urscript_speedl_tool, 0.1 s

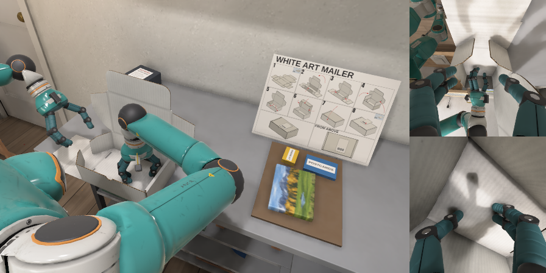R -167 683 574, -3 100 4, -96 -2 -28, 52, tips 0 -35 146, 12 33 147, -12 34 147. L -359 583 647, 59 75 -30, 43 2 90, 76, tips 0 48 146, 12 -46 147, -12 -46 147. Base. Camera 1503, 3 67 75, 100 -5 0

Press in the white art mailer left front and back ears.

speedl(in_tool([0.000, 0.000, 0.000, 0.00, 0.00, 0.00]), a=5) # right
rq_move(146) # right
set_thumb([0.000, 0.000, 0.000]) # right
set_index([0.000, 0.000, 0.000]) # right
set_middle([0.000, 0.000, 0.000]) # right
speedl(in_tool([0.190, 0.015, 0.107, -0.04, -0.13, -0.03]), a=5) # left
rq_move(117) # left
set_thumb([0.000, -0.023, -0.002]) # left
set_index([0.000, 0.000, 0.000]) # left
set_middle([0.000, 0.022, -0.001]) # left
set_base([0.000, 0.000, 0.00])
